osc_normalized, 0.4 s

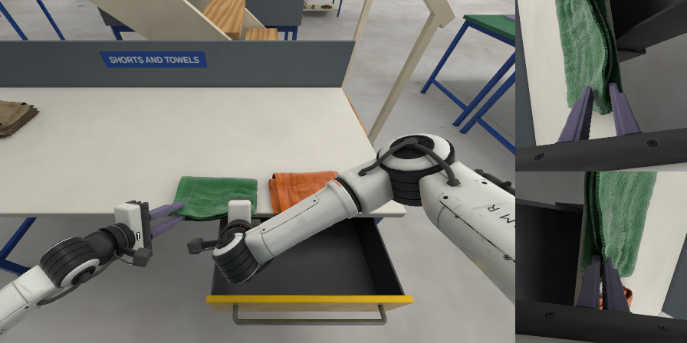R 455 43 832, 74 3 -67, 67 0 74, 5. L 447 222 834, 71 -35 -61, -65 0 -76, 26. Base. Head 0 49. Camera 148 0 1355, 65 0 -76, 0 -100 0

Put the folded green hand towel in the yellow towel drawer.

[-0.069, 0.006, 0.057, 0.000, -0.009, 0.000, -0.05, -0.041, -0.001, 0.028, 0.000, 0.005, 0.000, 0.01, 0.000, 0.000, 0.000, 0.000, 0.000]
